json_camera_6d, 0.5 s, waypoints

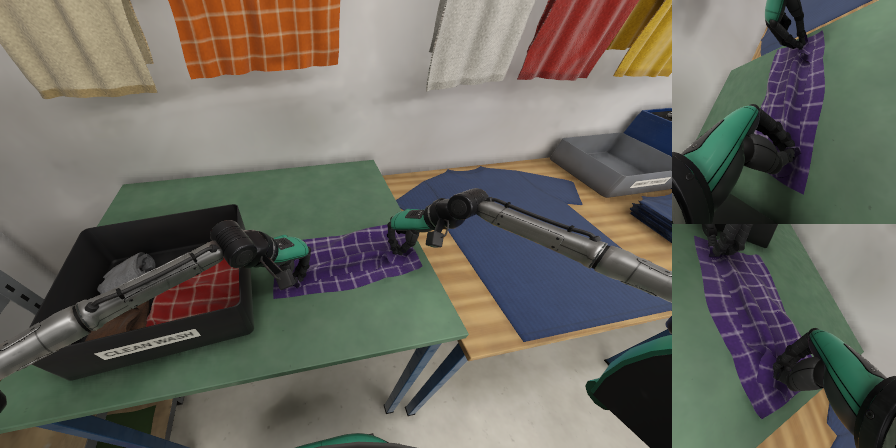R 160 63 685, 0 71 71, -80 -43 43, 0, tips 17 40 125, 24 50 125, 7 49 126, -10 43 56, -22 42 51. L -90 121 624, -1 71 71, -65 53 -54, 0, tips 15 -35 124, 23 -48 124, 6 -47 125, -10 -43 56, -22 -42 51. Base. Head -12 43. Camera 1417, 1 -71 -70
{"right": {"position": [0.160, 0.063, 0.685], "rotation": [-0.602, 0.562, -0.567, -0.798, -0.426, 0.426], "gripper": 0.000, "thumb": [0.017, 0.040, 0.125], "index": [0.024, 0.050, 0.125], "middle": [0.007, 0.049, 0.126], "ring": [-0.010, 0.043, 0.056], "little": [-0.022, 0.042, 0.051]}, "left": {"position": [-0.090, 0.121, 0.624], "rotation": [0.757, 0.469, -0.456, -0.654, 0.530, -0.540], "gripper": 0.000, "thumb": [0.015, -0.035, 0.124], "index": [0.023, -0.048, 0.124], "middle": [0.006, -0.047, 0.125], "ring": [-0.010, -0.043, 0.056], "little": [-0.022, -0.042, 0.051]}, "base": [0.000, 0.000, 0.000], "head": [-0.201, 0.749]}

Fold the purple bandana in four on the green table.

{"right": {"position": [0.167, 0.059, 0.653], "rotation": [-0.602, 0.562, -0.567, -0.799, -0.426, 0.425], "gripper": 0.000, "thumb": [0.016, 0.050, 0.121], "index": [0.022, 0.047, 0.124], "middle": [0.006, 0.042, 0.123], "ring": [-0.010, 0.043, 0.056], "little": [-0.021, 0.041, 0.051]}, "left": {"position": [-0.084, 0.115, 0.597], "rotation": [0.757, 0.468, -0.456, -0.654, 0.530, -0.541], "gripper": 0.000, "thumb": [0.016, -0.041, 0.122], "index": [0.023, -0.046, 0.124], "middle": [0.006, -0.043, 0.123], "ring": [-0.011, -0.043, 0.056], "little": [-0.021, -0.041, 0.051]}, "base": [0.000, 0.000, 0.000], "head": [-0.202, 0.749]}
